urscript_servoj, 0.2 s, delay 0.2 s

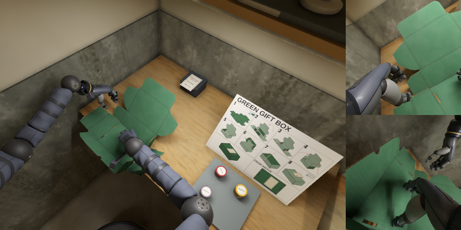R joints 57 10 -83 81 41 -48 6, 532 111 866, 21 -7 -98, 39 92 2, 90, tips 14 -6 124, 21 99 126, 3 98 125, -13 99 122, -27 98 106. L joints 41 30 -18 70 53 -70 -11, 662 293 945, -4 -17 -98, -95 31 -1, 39, tips 15 -20 125, 21 -74 125, 4 -74 125, -12 -75 122, -27 -77 109. Torso joints 772. Base. Camera 242 -206 1714, 53 20 -83, 40 -92 3
servoj([0.9906, 0.1712, -1.4564, 1.4072, 0.7225, -0.8373, 0.1094]) # right
rq_move(17) # right
set_thumb([0.014, -0.006, 0.124]) # right
set_index([0.021, 0.099, 0.126]) # right
set_middle([0.003, 0.098, 0.125]) # right
set_ring([-0.013, 0.099, 0.122]) # right
set_little([-0.027, 0.098, 0.106]) # right
servoj([0.7162, 0.5276, -0.3106, 1.2271, 0.9181, -1.2246, -0.1875]) # left
rq_move(151) # left
set_thumb([0.015, -0.020, 0.125]) # left
set_index([0.021, -0.074, 0.125]) # left
set_middle([0.004, -0.074, 0.125]) # left
set_ring([-0.012, -0.075, 0.122]) # left
set_little([-0.027, -0.077, 0.109]) # left
set_torso([0.772])
set_base([0.000, 0.000, 0.0000])

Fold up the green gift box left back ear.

servoj([0.9794, 0.1744, -1.4598, 1.3959, 0.7190, -0.8202, 0.1073]) # right
rq_move(56) # right
set_thumb([0.021, 0.000, 0.125]) # right
set_index([0.022, 0.097, 0.126]) # right
set_middle([0.004, 0.097, 0.125]) # right
set_little([-0.028, 0.099, 0.106]) # right
servoj([0.7627, 0.4572, -0.3380, 1.0527, 0.9018, -1.1346, -0.2652]) # left
rq_move(150) # left
set_thumb([0.015, -0.019, 0.125]) # left
set_index([0.021, -0.074, 0.126]) # left
set_little([-0.027, -0.078, 0.109]) # left
set_base([0.000, 0.000, -0.0001])
